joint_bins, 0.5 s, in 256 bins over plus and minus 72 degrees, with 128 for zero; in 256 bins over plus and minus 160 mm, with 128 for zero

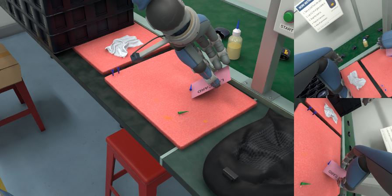R joints 106 -12 -32 86 -44 42 4, 851 -400 832, 43 -40 -81, 64 77 -5, 47, tips 26 37 197, 37 110 199, 7 111 200, -22 106 194. L joints 126 2 40 94 83 40 -85, 753 -9 1007, 0 0 -100, -100 0 0, 154, tips 26 17 196, 37 -167 199, 7 -168 200, -22 -169 194. Torso joints 305. Camera 240 -905 1373, 46 62 -63, 80 -61 -2

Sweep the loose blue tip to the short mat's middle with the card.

128 132 128 127 111 143 120 54 128 128 128 128 128 128 128 128 128 128 128 128 128 128 128 128 128 128 128 255 128 128 128 128 128 128 128 128 128 128 128 128 128
